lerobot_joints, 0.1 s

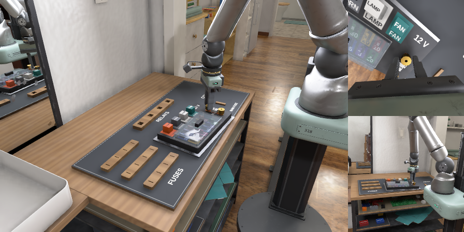R joints 44 33 -42 131 45 31 111, 99 -369 69, 0 0 -100, -80 -60 0, 30. Torso joints 481. Base. Camera 948 -71 521, -77 -41 -49, -47 88 0
{"j1.pos": 44.3, "j2.pos": 32.6, "j3.pos": -42.1, "j4.pos": 131.5, "j5.pos": 44.7, "j6.pos": 30.9, "j7.pos": 111.4, "grip.pos": 28, "t1.pos": 481.3, "forward.pos": 0.0, "left.pos": 0.0, "turn_left.pos": 0.0}

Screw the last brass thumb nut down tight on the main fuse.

{"j1.pos": 49.3, "j2.pos": 30.5, "j3.pos": -36.1, "j4.pos": 131.5, "j5.pos": 38.9, "j6.pos": 28.6, "j7.pos": 90.8, "grip.pos": 28, "t1.pos": 481.3, "forward.pos": -0.1, "left.pos": 0.0, "turn_left.pos": 0.0}
